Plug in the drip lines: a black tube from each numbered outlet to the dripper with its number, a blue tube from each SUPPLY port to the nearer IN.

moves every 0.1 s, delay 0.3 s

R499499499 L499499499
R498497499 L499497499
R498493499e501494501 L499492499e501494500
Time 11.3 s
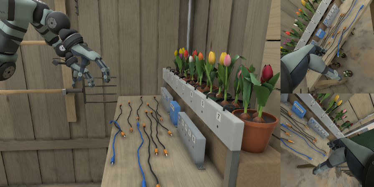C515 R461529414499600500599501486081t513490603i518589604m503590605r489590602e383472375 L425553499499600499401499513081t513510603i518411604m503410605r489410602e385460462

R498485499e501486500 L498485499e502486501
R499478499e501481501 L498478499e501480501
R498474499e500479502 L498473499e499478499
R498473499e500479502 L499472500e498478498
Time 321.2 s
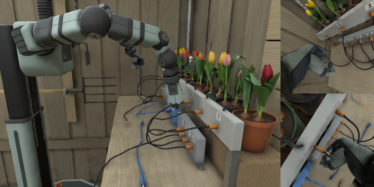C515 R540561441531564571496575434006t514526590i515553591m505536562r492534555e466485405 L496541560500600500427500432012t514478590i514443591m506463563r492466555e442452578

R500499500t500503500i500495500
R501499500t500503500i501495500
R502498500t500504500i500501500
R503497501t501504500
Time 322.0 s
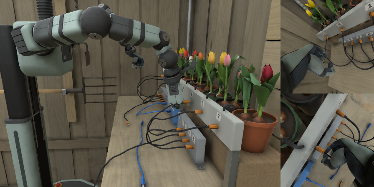C515 R541560441531564571496575434000t514531591i515548593m505536562r492534555e467485406 L496541560500600500427500432012t514478590i514443591m506463563r492466555e442452578

R511496503t504515491m500500497r500500498
R513496504r500500498
R515495504m500500497r500500498
R517494504
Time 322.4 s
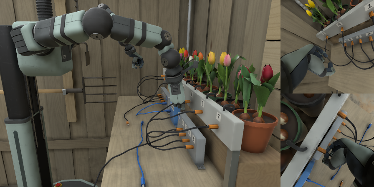C515 R542560441530564570495575434000t512533588i516546592m506536559r492534552e468485409 L496541560500600500427500432012t514478590i514443591m506463563r492466555e442452578

Rt506513493m500500497r500501498
R516493505
hold
Rm500501499r500501498
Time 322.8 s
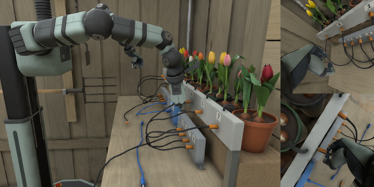C515 R543561441530565570494575434000t511534587i515547592m506536556r492534550e470486413 L495540560500600500427500432012t514478590i514443591m506463563r492466555e442453578

hold
R512495504
R508497502
R505498501
R502499500i504481487
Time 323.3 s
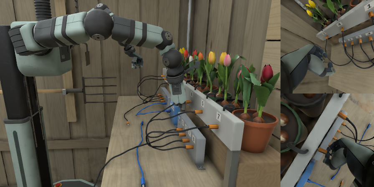C515 R543560441530565570494575434000t511535587i515547592m506537553r491536547e470486413 L495540560500600500427500432012t514478590i514443591m506463563r492466555e442453578

R501499500t505508497i503487492m500500501r500500502e499503496
Rt503498501i500499497m500500505r500498505
R501498501t503491503i499508500m500501506r500499505
Rt503490503i499510500m500499507r500499505
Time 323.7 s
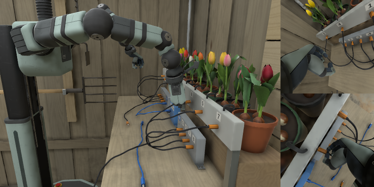C515 R543561441531564570495575434000t512534587i516546592m506537553r492536547e469486409 L496541560500600500427500432012t514478590i514443591m506463563r492466555e443453578

R496498501t503490503i499509500r500499504
R490498501i500504500
R491497500t500499500
Rt500502500i500499501
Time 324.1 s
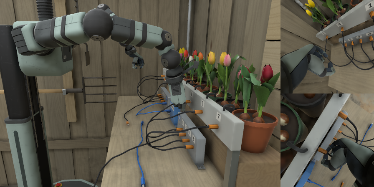C515 R543561441531564571496575434006t514526590i515552591m506537559r492534552e468486408 L497541560500600500427499432012t514478590i514443591m506463563r492466555e442453578

Ri500499500
Rt500501500
hold
hold
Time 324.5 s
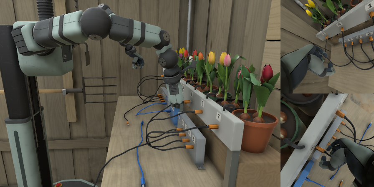C515 R541560441531564571497575434011t515522591i515556592m506536562r492533555e467485405 L496541560500600500427500432012t514478590i514443591m506463563r492466555e442452579

Rt500502500i500497500
R498499499t500504500i500495501
hold
Rt500503500i501495500
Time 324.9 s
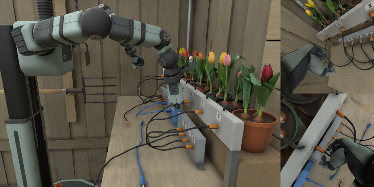C515 R541560441531564571496575434010t515523591i515555591m506536562r492533555e467485405 L497541560499600500427499432012t514478590i514443591m506463563r492466555e442452578

Rt500502500i501494500
Rt500502500i501494500
Rt500502500i501495500
Rt499503499i500498499
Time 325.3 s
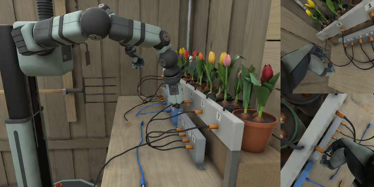C515 R541560441531564571496575434003t515527591i515550592m506536562r492533555e467485405 L497541560500600500427500432012t514478590i514443591m506463563r492466555e442452578

Rt500500499i500498499
Rt500507496i501491495m500500499r500500499
Rt502514492i503485490m500500498r500500498
Rt502519488i504482486m500500497r500500497
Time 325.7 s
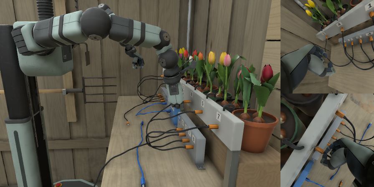C515 R541560441531564571496575434000t515529591i516545593m506536562r492533555e467485405 L497541560500600500427499432012t514478590i514443591m506463563r492466555e442452578

Rm500500497
R498499500m500500497r500500498
Rm500500497r500500498
Rr500500498
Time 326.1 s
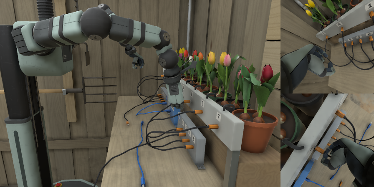C515 R541560441531564571496575434000t515530590i516544592m506536560r492533553e467485405 L497541560500600500427499432012t514478590i514443591m506463563r492466555e442452578

R499499500i504482486m500500497r500500498
R500499500r500501498
R500499502r500501498
R501499504m500501499
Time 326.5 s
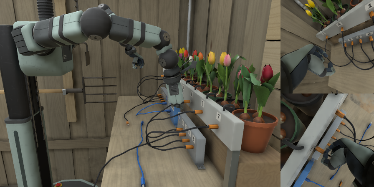C515 R541560441531564571496575434000t515531590i516544592m506536556r492533551e467485405 L497541560499600500427499432012t514478590i514443591m506463563r492466555e442452578

R503498504r500501499
R505497504m500501499r500501499
R508497503r500501499
R510497503r500501499
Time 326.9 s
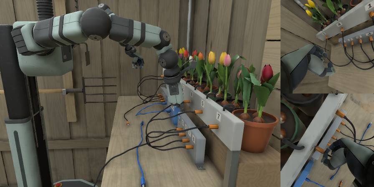C515 R541560441531564571496575434000t515531590i516544592m506536554r492534548e467486406 L496541560500600500427500432012t514478590i514443591m506463563r492466555e442452578

R513496503t503518489
R514496503
R516495503
R518494504
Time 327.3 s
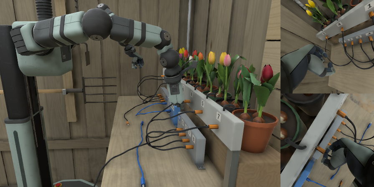C515 R542560442530564570495575434000t514531589i516544592m506537553r492536547e468486409 L496541560500600500427500432012t514478590i514443591m506463563r492466555e442453578

R515494504
Rt506515493
hold
hold
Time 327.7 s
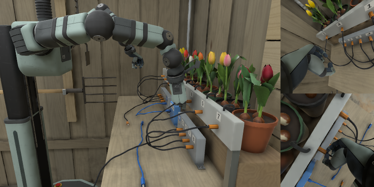C515 R544560442530565570494575434000t511533587i516545592m506537553r492536547e470487413 L496541560500600500427500432012t514478590i514443591m506463563r492466555e442453578

R511495503 L501504490499502499500e501496493
R508496502t505509496i503487490m500500502r500499502 L499506479498504498500e503492484
R506497502t504497502i501500497m500499506r500499504 L496508467497506498500e507493480
R504498501t503490503i499510499m500499507r500498508 L494510459496508497500
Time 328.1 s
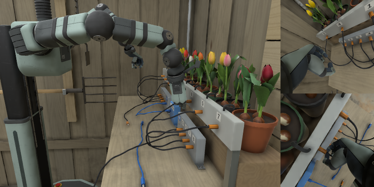C515 R544560442530565570494575434000t511533587i516546592m506537553r492536547e470487413 L496541560500600500427500432012t514478590i514443591m506463563r492466555e442453578

R501499500t503488504i499511500 L492512454495509497500
R496498499t502489502i499509500m499500504 L491511452495509497500
R489494494t500495500i499504500 L489510451495509496500
R486489489t500500499i499500500 L488511451494510496500
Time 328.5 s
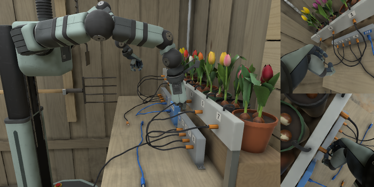C515 R544560442531564570496575434001t513530589i515550591m506536558r492535551e469486411 L494544547503600495421500438012t514478590i514443591m506463563r492466555e445450571

R486489489499498500500i500499500 L488516453494510497500e517514474
R488492492497495501500t500501500 L491522457494510497500e519520475
R490495495495490502500 L494530463494510497500e521527477
R490496498493486502500 L495537468494510497500
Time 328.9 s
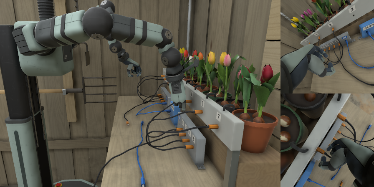C515 R542558439531564571496575434014t514521590i514558591m505536562r492534555e467484406 L491549526507599487413500450012t514478590i514443591m506463563r492466555e451451558

R490496499492484502500 L495541472494509497500
R488496499492483502500 L494541473494509498500
R488495498492483501500 L493541473494509498500
R489496499491483500500 L494540472494508498500
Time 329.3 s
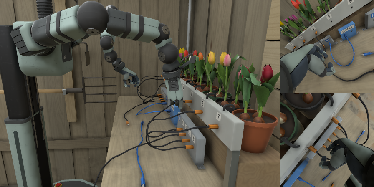C515 R537556436520569570504571429012t514522590i514557591m505536562r492534555e465481404 L488561508508597477407500463012t514478590i514443591m506463563r492466555e460462547

R489496499491483500500 L494537471494509498500
R490496499491483500500 L494533472494509499500
R490495499492483499500 L495524477494507499500
R489495500492483498500 L496515484496505499500
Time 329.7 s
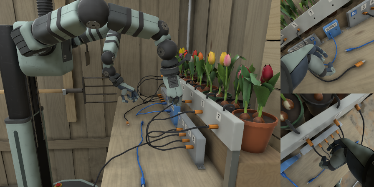C515 R533555435502577564522562424012t514522590i514557591m505536562r492534555e465477407 L486579496508594468403499475012t514478590i514443591m506463563r492466555e466479540

R488495499492484498500 L497507491498503499500
R488494499492484498500 L498502496
R488493499492483497500e496493497
R489493499492483496500e495493496
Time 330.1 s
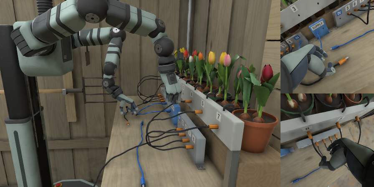C515 R528554434488584553542552426012t514522590i514557591m505536562r492534555e464472407 L484590486505592461401500486012t514478590i514443591m506463563r492466555e468489537

R489492499492483496500e494492495
R488492499492483496500
R487491499493483495500
R487491498494484495500
